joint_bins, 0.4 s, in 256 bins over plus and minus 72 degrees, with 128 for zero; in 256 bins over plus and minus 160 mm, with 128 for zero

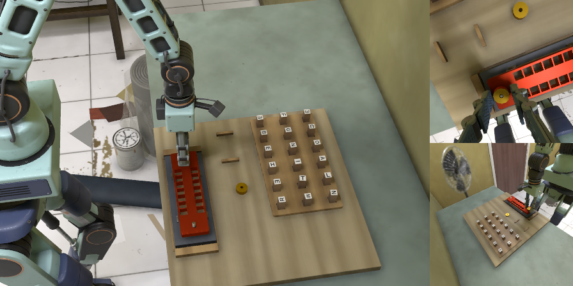R joints -11 25 -8 134 8 21 3, 370 21 81, 0 0 -100, -11 -99 1, 35. Torso joints 408. Base. Camera 324 -823 1162, 9 62 -78, 99 -15 0

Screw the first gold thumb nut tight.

147 128 149 128 103 127 68 65 128 128 128 128
